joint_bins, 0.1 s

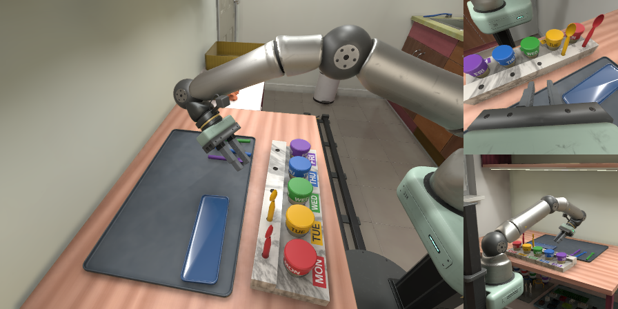R joints 12 64 8 52 13 111 21, 580 -13 91, -68 39 -63, 47 88 4, 25. Torso joints 475. Base. Camera 549 442 491, 10 -77 -63, -99 -13 1

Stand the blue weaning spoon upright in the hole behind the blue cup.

130 128 126 123 119 124 116 59 128 128 128 128
